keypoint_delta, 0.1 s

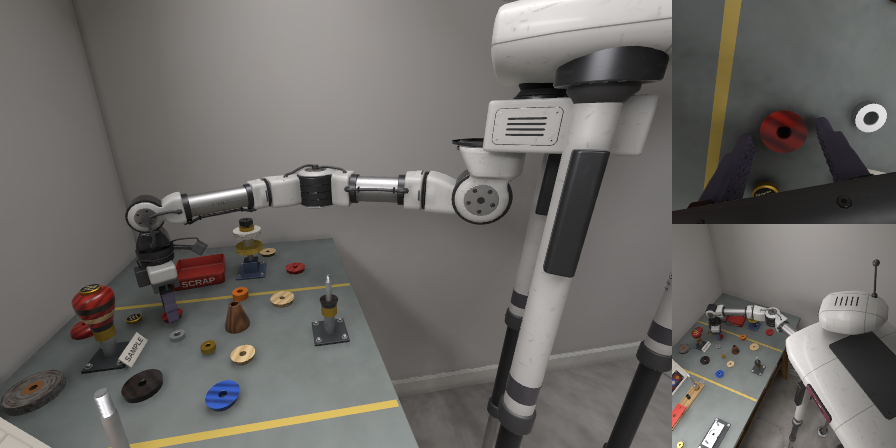R -379 396 571, 1 100 0, 60 -1 -80, 58. Base. Camera 421, -1 33 94, 100 2 0

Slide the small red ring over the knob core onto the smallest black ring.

R500509500500500500500500500 B500500500
